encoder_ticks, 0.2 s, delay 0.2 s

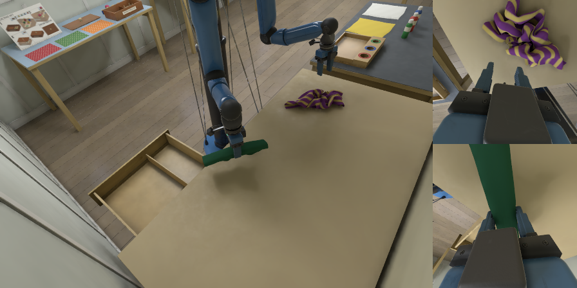R joints 38 2 106 0 -108 -94, 366 -439 910, 0 1 -100, 82 -57 0, 47. L joints 2 -1 114 0 -108 -27, 443 230 942, 10 0 -99, -42 -91 -5, 48. Torso joints 771. Base. Camera 811 -938 1698, -50 45 -74, 76 64 -13
2482,2070,3250,2053,821,984,47,2075,2041,3346,2049,824,1736,48,771,0,0,2048

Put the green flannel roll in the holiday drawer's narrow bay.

2658,2082,3215,2058,833,1053,44,2075,2042,3345,2049,824,1735,48,771,0,0,2048
